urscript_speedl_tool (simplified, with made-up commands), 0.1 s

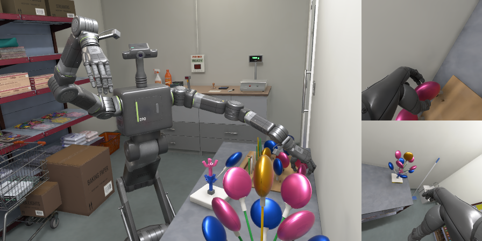R -263 138 935, 0 100 1, 48 1 -88, 96, tips 15 -12 123, 21 106 124, 4 106 125, -13 107 122, -28 104 102. L 554 646 1254, 19 94 28, -81 0 58, 48, tips 15 -16 124, 23 -78 125, 7 -79 125, -10 -40 66, -21 -39 59. Base. Camera 1547, -2 28 96, 100 6 0

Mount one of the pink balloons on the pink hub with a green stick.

right: speedl(in_tool([0.000, 0.000, 0.000, 0.00, 0.00, 0.00]), a=5)
right: rq_move(0)
right: set_thumb([0.000, 0.000, 0.000])
right: set_index([0.000, 0.000, 0.000])
right: set_middle([0.000, 0.000, 0.000])
right: set_ring([0.000, 0.000, 0.000])
right: set_little([0.000, 0.000, 0.000])
left: speedl(in_tool([0.000, 0.000, 0.000, 0.00, 0.00, 0.00]), a=5)
left: rq_move(126)
left: set_thumb([0.001, 0.027, 0.002])
left: set_index([0.010, -0.007, 0.000])
left: set_middle([0.000, 0.000, 0.000])
left: set_ring([0.000, 0.000, 0.000])
left: set_little([0.000, 0.000, 0.000])
set_base([0.000, 0.000, 0.00])
